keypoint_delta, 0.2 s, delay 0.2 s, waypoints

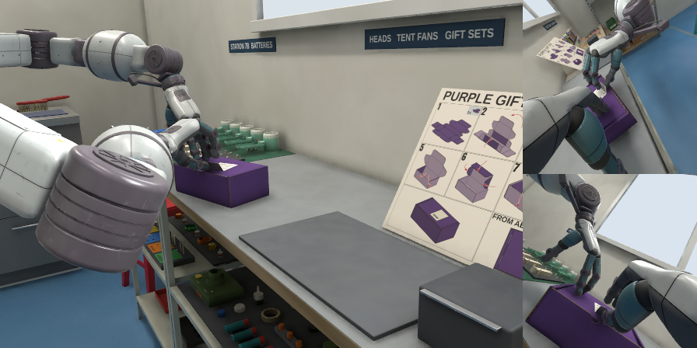R -150 261 1143, 44 69 58, 42 -72 55, 14, tips 22 40 153, 30 73 155, 6 75 154. L -221 265 1284, -2 99 13, -62 -12 77, 119, tips 21 14 152, 30 -129 154, 6 -130 154. Base. Camera 368, -1 26 97, 100 6 0

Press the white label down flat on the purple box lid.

R504496511489507494487516492t500501501i500501500m500499500 L501504500494497500497502504t500499500i500499499m500503501 B500500500
